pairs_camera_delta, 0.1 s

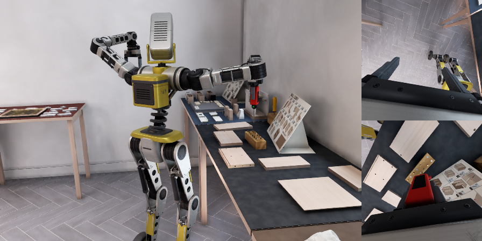R 431 -140 1875, 4 97 24, 50 -23 84, 42. L -325 -363 2203, 3 97 25, 82 12 -55, 110. Base. Camera 1432, -3 -97 -25

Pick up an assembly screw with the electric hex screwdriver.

R: position x=-1 y=-1 z=+0 rotation rx=-0.1 ry=+0.0 rz=-0.1 grip=-10 | L: position x=-1 y=+0 z=+1 rotation rx=+0.0 ry=+0.0 rz=-0.1 | base forward=-25 left=+2 turn_left=-5.0
